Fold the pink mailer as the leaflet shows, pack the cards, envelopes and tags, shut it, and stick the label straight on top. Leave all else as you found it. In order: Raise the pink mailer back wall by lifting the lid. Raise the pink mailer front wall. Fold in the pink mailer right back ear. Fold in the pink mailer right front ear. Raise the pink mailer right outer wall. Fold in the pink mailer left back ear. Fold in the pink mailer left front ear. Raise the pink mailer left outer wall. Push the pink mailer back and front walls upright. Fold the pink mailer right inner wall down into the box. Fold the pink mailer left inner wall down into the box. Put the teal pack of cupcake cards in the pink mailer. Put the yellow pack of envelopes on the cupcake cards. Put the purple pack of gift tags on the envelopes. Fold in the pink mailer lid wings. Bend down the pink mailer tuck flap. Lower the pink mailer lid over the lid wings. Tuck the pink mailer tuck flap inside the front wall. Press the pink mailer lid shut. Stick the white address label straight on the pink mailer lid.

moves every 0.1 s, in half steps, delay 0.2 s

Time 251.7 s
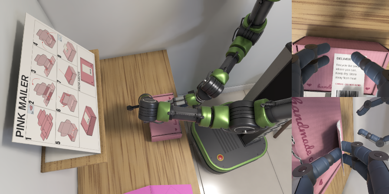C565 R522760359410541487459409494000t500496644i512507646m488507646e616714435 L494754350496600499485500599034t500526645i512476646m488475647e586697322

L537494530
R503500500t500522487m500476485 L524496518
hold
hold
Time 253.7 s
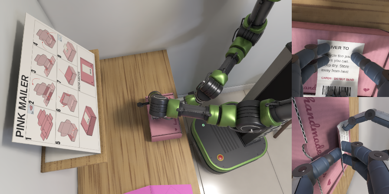C565 R523763359411544487457410494000t500495644i512507646m488506646e616714435 L502765357497600499486500599034t500526645i512476646m488475646e592701324

Rt500522488i500475485 L540482507
L544492505
R503498500501500496500 L534502505
R501498498500500490500 L522510501
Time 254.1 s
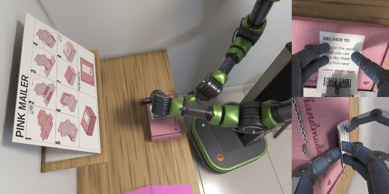C565 R523763360411544487457410494000t500495644i512506646m488506646e616714435 L507762357496600499485500599034t500526645i512476646m488475647e596704324

R500496497501500486500 L510514500
R498496496500500483500 L504518498
R498496496502500484500 L503520500
R500494497502500484500 L503522500
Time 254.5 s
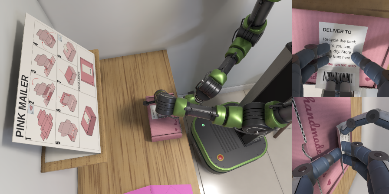C565 R522763359414549487451413494000t500495645i512506646m488506645e615715433 L509764358497600499485500599034t500526645i512476646m488475646e598705324

R500492497501500488500 L503518500
Rt500518491i500482490m500481490
R501494498t500506497i500494497m500493497
Rt500499500i500501500m500501500
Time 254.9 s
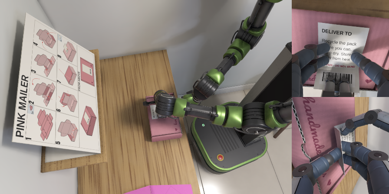C565 R522763359418556488445417493000t500495645i512506646m488506646e614715430 L509765358496600499486500599034t500526645i512475646m488475646e598704324

R503494500500500500500t500498500i500502500m500502500
Rt500498500i500504500m500504500 Lt500501501i500500501m500501501
Rt500497499i500505500m500505500
Rt500493499i500507500m500507500
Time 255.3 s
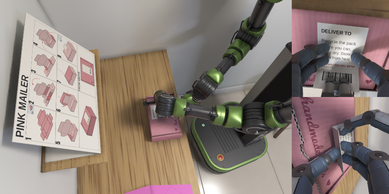C565 R522763359418556487444417493000t500491646i512508646m488508646e614715430 L509765358496600499486500599034t500526645i512475646m488474646e598704324

R503500500t500492499 Lm500501501
Rt500493499m500504501
Ri500503501 Lt500501501
Rt500498500
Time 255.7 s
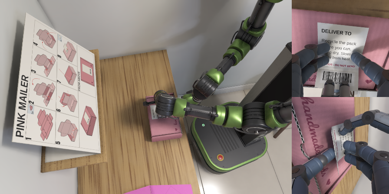C565 R522762359418556488444417493015t500482645i512514646m488514646e614715430 L509765358496600499486500599034t500526645i512475647m488475647e598704324

R504500501t500499500 Li500499500m500501501
R507500500
R509500502t500501500 Lt500502501
hold
